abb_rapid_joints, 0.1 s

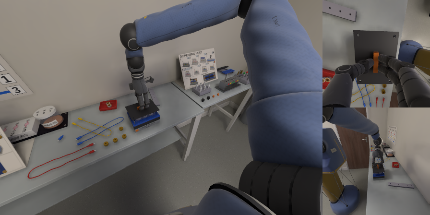R joints 122 34 -116 118 -72 20 -14, 664 -142 142, -1 0 -100, -100 -10 1, 9, tips 0 -17 176, 15 13 178, -15 15 178. Torso joints 617. Base. Camera 134 -38 591, 69 -29 -66, -39 -92 0
MoveAbsJ [121.7,33.8,-115.9,118.3,-71.7,19.7,-14.0], vmax, fine, tool0;
g_MoveTo 8.7;
Set_thumb [0.0,-17.2,176.3];
Set_index [15.2,13.4,178.2];
Set_middle [-15.2,14.5,177.5];
Set_torso [617.5];
Set_base [0.0,0.0,0.0];

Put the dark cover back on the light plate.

MoveAbsJ [121.7,33.9,-115.8,118.6,-71.7,19.2,-13.2], vmax, fine, tool0;
g_MoveTo 0.0;
Set_thumb [0.0,-3.1,170.5];
Set_index [15.2,0.6,173.3];
Set_middle [-15.2,5.8,174.1];
Set_base [0.0,0.1,0.0];
